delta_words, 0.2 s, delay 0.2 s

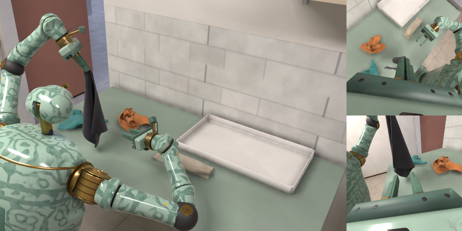R -165 801 1231, -76 15 63, 64 0 77, 30. L -342 568 1353, 57 82 -4, -8 0 -100, 3. Base. Camera 972, 1 50 87, 100 -2 0

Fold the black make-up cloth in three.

R left 8 down 4 near 4 tipnear 1 cw 3 tipright 1 L right 3 up 4 away 4 ccw 12 open 1 B500500500
